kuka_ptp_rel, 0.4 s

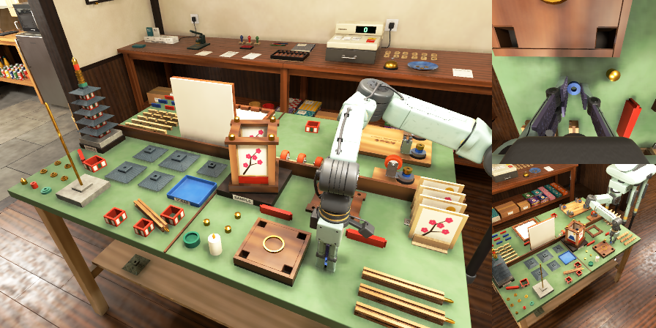R joints 14 105 -91 103 105 -85 94, 621 306 20, 0 0 -100, -11 -99 0, 22. Torso joints 595. Base. Camera 615 829 642, 30 -77 -56, -94 -33 -5

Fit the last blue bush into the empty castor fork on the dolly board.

PTP_REL {A1 0.01, A2 0.17, A3 0.24, A4 -0.10, A5 0.22, A6 -0.23, A7 -0.04}
GRIP(13.9)
